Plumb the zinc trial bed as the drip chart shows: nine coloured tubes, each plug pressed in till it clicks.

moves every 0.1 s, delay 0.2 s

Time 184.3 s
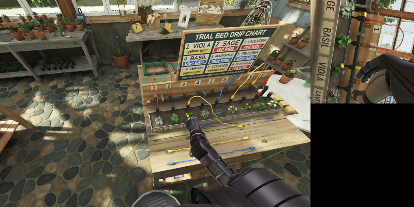C548 R555643338561554558438486577023t512521604i520557606m505557605r492534556l482532550e580617240 E483549

B496472500
B495463499
B494455499
R501500501 B493449499
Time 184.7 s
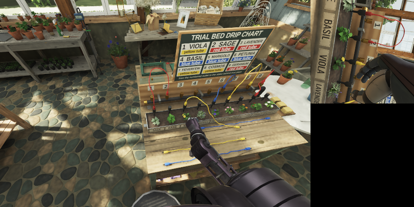C548 R555643338561554558438486577023t512521604i520557606m505557605r492534556l482532550e580617240 E483549

B492445499
B492441499
B492441499
B492442499
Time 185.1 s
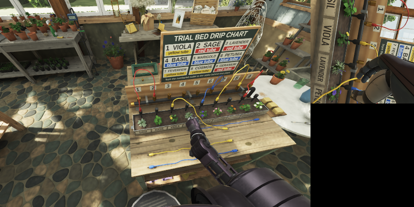C548 R555643338561554558438486577023t512521604i520557606m505557605r492534556l482532550e578617240 E483549

B492444499
B493448500
B493454500
B494461500
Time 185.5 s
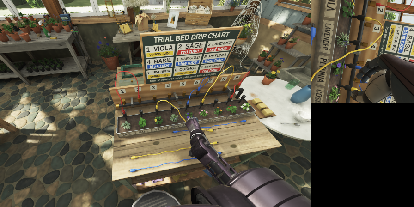C548 R554643338560554558438486577023t512521604i520557606m505557605r492534556l482532550e577617240 E483549

B496469499
B498479499
B499489500
hold
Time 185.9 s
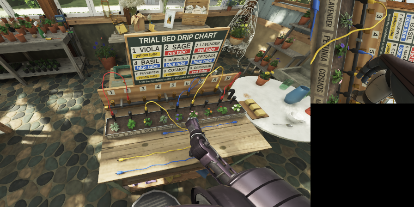C548 R554643338560554558438486577023t512521604i520557606m505557605r492534556l482532550e578617240 E483549

hold
hold
hold
hold
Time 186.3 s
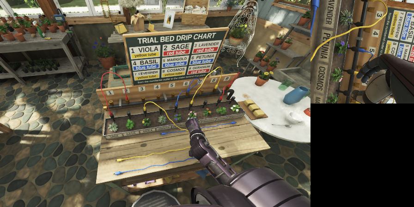C548 R554643338561554558438486577023t512521604i520557606m505557605r492534556l482532550e580617240 E483549

hold
hold
hold
R500500501499501502500
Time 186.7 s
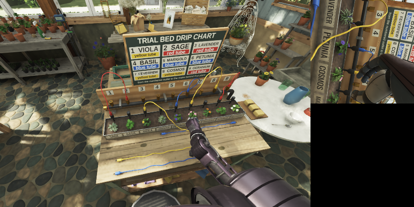C548 R555643338561554558438486577023t512521604i520557606m505557605r492534556l482532550e580617240 E483549

R502500502498503504500
R505500504496506508500
R507501505494508511500
R509502505493509513500
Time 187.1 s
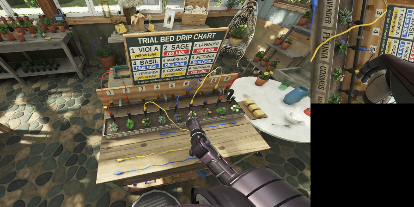C548 R555644339560557556441485579023t512521604i520557606m505557605r492534556l482532550e580617241 E483549

R509502505492510514500
R510502506492511515500
R510503506493511514500
R510505506493510514500
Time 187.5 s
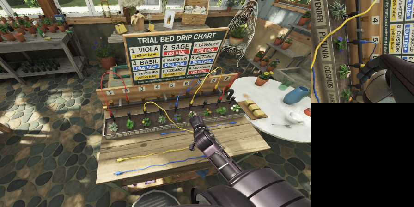C548 R559645340554573542454484588023t512521604i520557606m505557605r492534556l482532550e581616244 E483549

R510505506492510514500
R510506506492510514500
R510508506493510515500
R511510506493511515500
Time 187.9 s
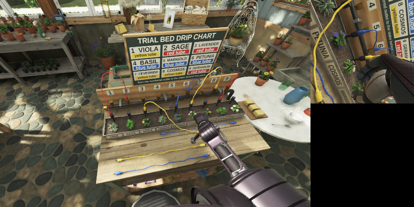C548 R563647342543586526471486595023t512521604i520557606m505557605r492534556l482532550e581616249 E483549

R510511505493510514500
R510514505492510514500
R511518505493510514500
R510522505493509512500
